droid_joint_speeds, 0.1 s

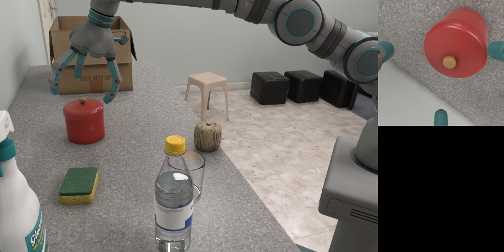R joints -28 54 -1 35 -2 71 -115, 796 324 155, 34 14 -93, -77 62 -18, 133, tips 0 -77 179, 66 38 179, -66 38 179. Camera 152 920 448, 41 -80 -44, -88 -47 4

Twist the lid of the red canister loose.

[0.00, 0.19, -0.04, -0.14, 0.01, 0.12, -0.02, 0.27, 0.000, 0.000, 0.000, 0.000, 0.000, 0.000, 0.000, 0.000, 0.000]
